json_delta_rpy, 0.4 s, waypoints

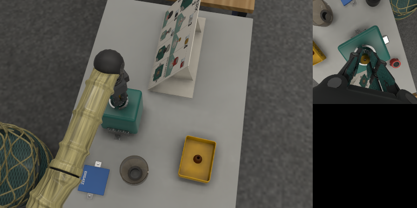R 750 94 210, 0 1 -100, -54 84 1, 23. Camera 868 -387 1275, 1 39 -92, 100 -3 0

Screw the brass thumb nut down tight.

{"arm": {"position": {"x": 0.0, "y": 0.2, "z": -0.3}, "rotation": {"roll": 0.0, "pitch": 0.0, "yaw": -17.5}, "grip": 0.09}}
